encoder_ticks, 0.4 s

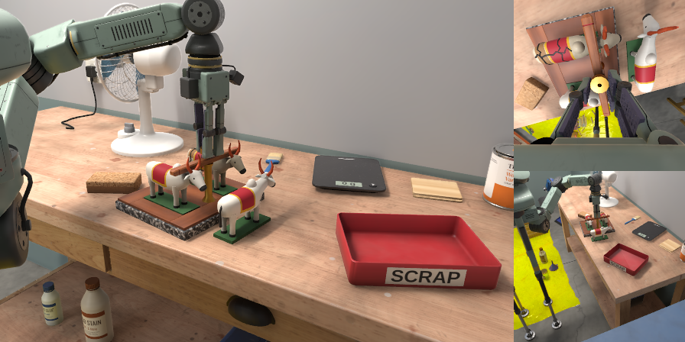R joints -43 117 67 104 58 103 -45, 624 -124 145, 0 0 -100, -42 -91 0, 27. Torso joints 581. Base. Camera -99 -557 417, 85 38 -36, 42 -91 2
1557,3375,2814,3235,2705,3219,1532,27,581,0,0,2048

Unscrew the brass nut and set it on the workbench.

1556,3384,2819,3228,2699,3216,945,20,580,0,0,2048
